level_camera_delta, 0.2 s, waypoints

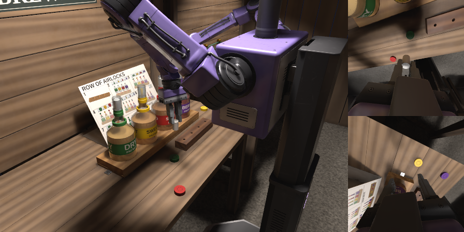R 103 494 1362, 0 100 -1, 100 0 -2, 62. L -1 465 858, 9 98 -16, 87 0 50, 22. Base. Camera 671, -1 46 89, 100 1 0

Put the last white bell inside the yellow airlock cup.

R540563498500498500500 L472436534500500500490 B500500500
